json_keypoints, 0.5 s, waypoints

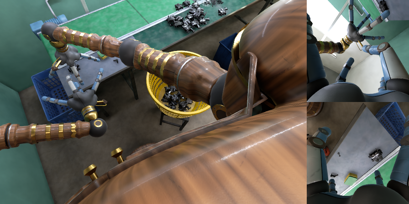R 833 56 867, 3 6 -100, 99 -10 3, 195, tips 0 -110 179, 145 0 157, 0 109 179, -145 0 157. L 634 80 1010, 100 0 0, 0 0 -100, 45, tips 0 33 179, 146 0 157, 0 -32 179, -146 0 157. Camera 88 -32 1632, 34 -23 -91, -56 -83 0
{"right": {"points": [828.9, 48.4, 986.2, 725.8, 66.4, 863.5, 940.1, 45.5, 869.6], "thumb": [0.0, -109.7, 178.9], "index": [145.5, 0.0, 157.5], "middle": [0.0, 109.4, 179.0], "ring": [-145.5, 0.0, 157.5]}, "left": {"points": [514.3, 79.8, 1010.3, 634.4, 80.0, 977.8, 634.3, 79.9, 1043.0], "thumb": [0.0, 32.6, 178.7], "index": [146.0, -0.1, 157.3], "middle": [0.0, -32.2, 178.8], "ring": [-146.1, 0.0, 157.3]}}

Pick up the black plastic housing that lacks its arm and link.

{"right": {"points": [828.7, 49.1, 985.5, 725.2, 66.8, 863.2, 939.5, 46.0, 868.4], "thumb": [0.0, -109.6, 178.9], "index": [145.2, 0.0, 157.5], "ring": [-145.2, 0.0, 157.5]}, "left": {"points": [514.2, 79.4, 878.2, 634.2, 79.7, 845.6, 634.1, 79.6, 911.0], "index": [145.6, -0.1, 157.9], "middle": [0.0, -32.4, 178.6], "ring": [-145.6, 0.0, 157.9]}}
